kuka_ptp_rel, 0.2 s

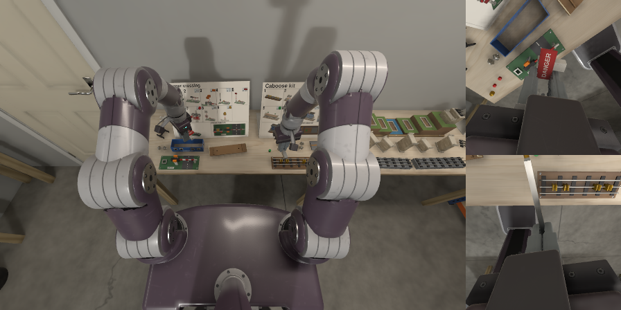R joints 2 30 13 110 -5 28 -9, 422 -212 200, -3 -4 -100, 19 -98 3, 6. L joints 3 24 36 81 -3 40 -50, 475 215 207, -2 3 -100, -76 -64 -1, 20. Torso joints 850. Base. Head 0 60. Camera 10 0 859, 49 0 -87, 0 -100 0

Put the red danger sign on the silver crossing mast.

R: PTP_REL {A1 0.03, A2 -0.05, A3 0.02, A4 0.06, A5 0.01, A6 -0.04, A7 -0.03}
R: GRIP(0.0)
L: PTP_REL {A1 -0.02, A2 -0.07, A3 0.02, A4 0.06, A5 -0.01, A6 -0.03, A7 0.03}
L: GRIP(0.3)
SET_base({forward -13.0, left 55.9, turn_left 0.17})
